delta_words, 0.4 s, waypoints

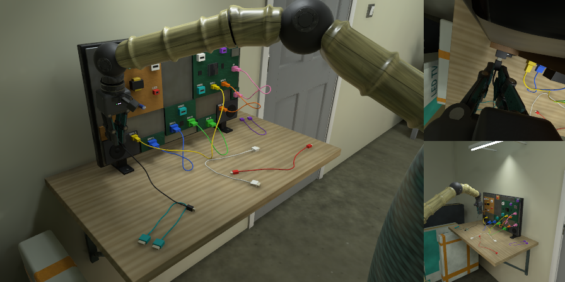R -278 423 867, -9 99 11, 73 0 68, 12. Camera 589, 1 45 89, 100 -1 0

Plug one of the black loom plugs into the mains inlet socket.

R left 11 away 13 tipaway 0 close 12
